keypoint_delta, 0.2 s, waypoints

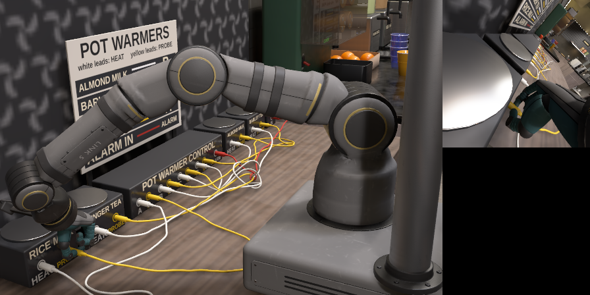R -277 514 874, -7 100 4, 51 0 86, 0, tips 15 29 90, 16 46 92, 5 37 53. Base. Camera 1358, -1 33 94, 100 2 0

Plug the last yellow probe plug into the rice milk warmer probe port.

R497499502t503516491i502484489m500500501 B500500500
